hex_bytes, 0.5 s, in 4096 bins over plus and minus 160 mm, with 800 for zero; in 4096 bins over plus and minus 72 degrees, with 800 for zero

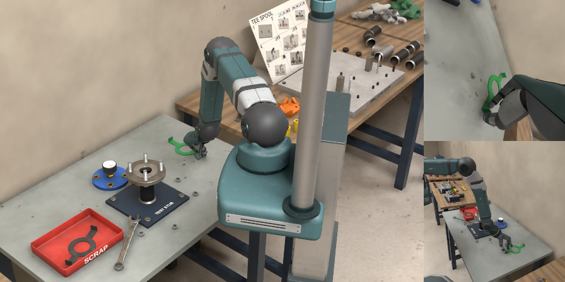R -39 1315 1915, 30 88 36, -76 0 64, 6, tips 15 27 124, 16 54 126, 6 44 74. Base. Camera 1333, 0 55 83, 100 0 0

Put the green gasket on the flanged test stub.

8358047E581985E846FFF80D8477FA8047EE7F48028007C8800800800
